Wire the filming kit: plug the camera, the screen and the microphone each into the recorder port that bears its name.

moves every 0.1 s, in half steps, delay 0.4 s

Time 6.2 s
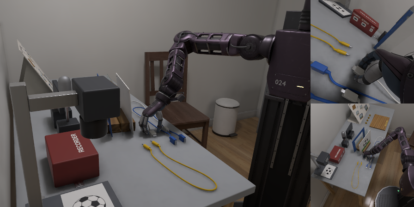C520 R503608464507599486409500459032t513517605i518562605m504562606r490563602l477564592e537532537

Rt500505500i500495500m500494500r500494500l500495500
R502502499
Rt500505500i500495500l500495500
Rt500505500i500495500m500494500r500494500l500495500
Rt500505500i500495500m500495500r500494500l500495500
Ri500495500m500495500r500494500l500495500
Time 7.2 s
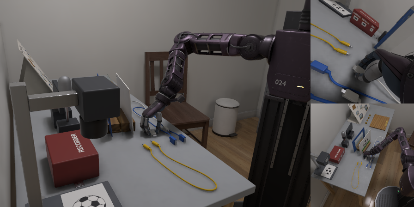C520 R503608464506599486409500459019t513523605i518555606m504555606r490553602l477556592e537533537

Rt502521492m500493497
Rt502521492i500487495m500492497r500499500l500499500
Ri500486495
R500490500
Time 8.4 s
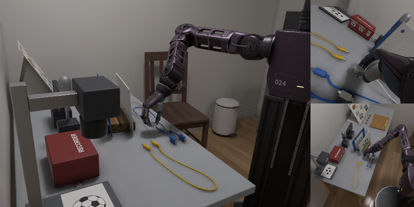C520 R503596464507599486409500460016t513526604i518554605m504554605r490548603l477550592e537524538

R502500499
hold
R503498497
R502490499e500492500
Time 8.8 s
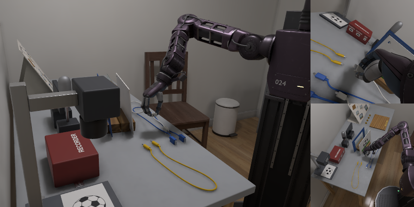C520 R503589464507599486409500459016t513526604i518554605m504554605r490548603l477550592e539514537

R502474499e500476500
R502454499e500456500
R502444499e502444499
R502440499e502442499
R502446499e502446499
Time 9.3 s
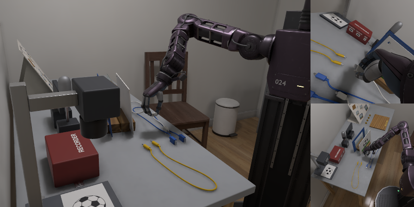C520 R503588464507599486409500459016t513526604i518554605m504554605r490548603l477550592e539514537

R502454499e500456500
R500468497e497468500
Re496484498
hold
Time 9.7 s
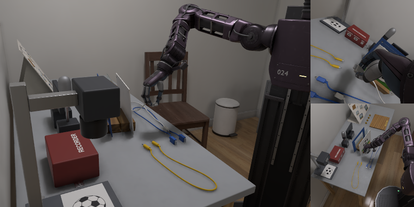C520 R503577464507599486409500459016t513526604i518554605m504554605r490548603l477550592e539504537

hold
hold
hold
hold
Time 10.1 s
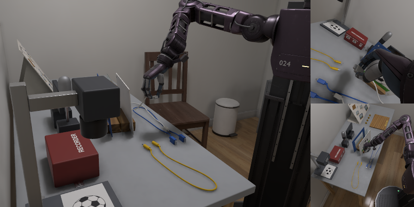C520 R503572464507599486409500459016t513526604i518554605m504554605r490548603l477550592e539497537

B499499502
B498497508
B496494515
B493491523
B491489530
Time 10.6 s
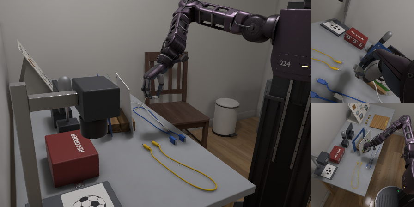C520 R503572464507599486409500459016t513526604i518554605m504554605r490548603l477550592e539497537

B489486537
B488483543
B486480550
B485478556
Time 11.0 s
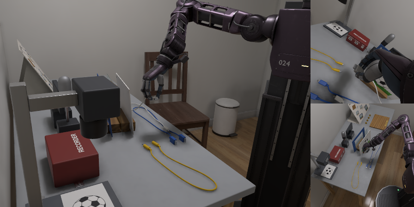C520 R503572460507599486411500455016t513526604i518554605m504554605r490548603l477550592e536497536

B483476562
B481474567
B480472572
R503498500 B479471576
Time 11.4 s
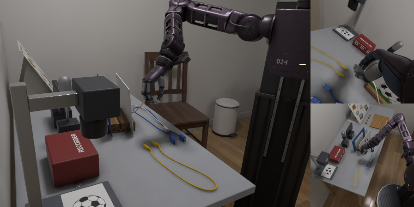C520 R504572452509599487417500444016t513526604i518554605m504554605r490548603l477550592e528497531

B479469579
B478467584
B477466586
B476465588
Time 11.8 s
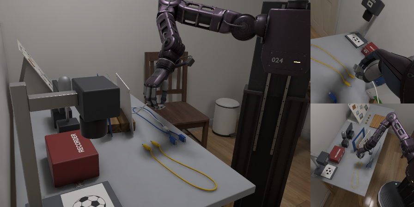C520 R508572439511599489430500429016t513526604i518554605m504554605r490548603l477550592e516497522

B476465590
B476464590
B476465589
B476465589
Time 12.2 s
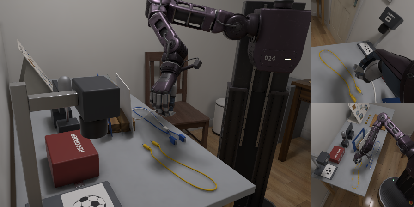C520 R515572425514599492448500414016t513526604i518554605m504554605r490548603l477550592e504497508

B477466588
B477466586
B478467583
B478468581
